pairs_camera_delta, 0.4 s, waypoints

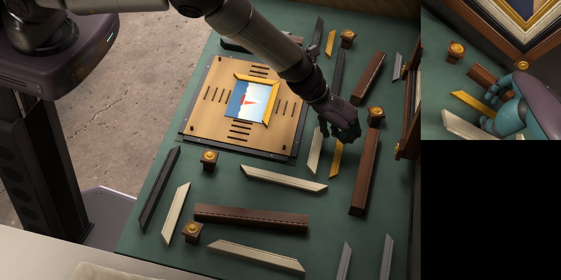R 298 -12 1323, 3 67 74, 96 19 -22, 28, tips 15 25 124, 23 69 125, 6 68 125, -10 40 66, -21 39 60. Base. Camera 1043, 0 -66 -75

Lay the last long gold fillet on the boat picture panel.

position x=+12 y=+25 z=+3 rotation rx=+0.0 ry=+0.4 rz=-0.3 grip=+1 thumb thumb_x=+0 thumb_y=+0 thumb_z=+0 index index_x=+0 index_y=-1 index_z=+0 middle middle_x=+0 middle_y=+1 middle_z=+0 ring ring_x=+0 ring_y=+1 ring_z=+0 little little_x=+0 little_y=+0 little_z=+0
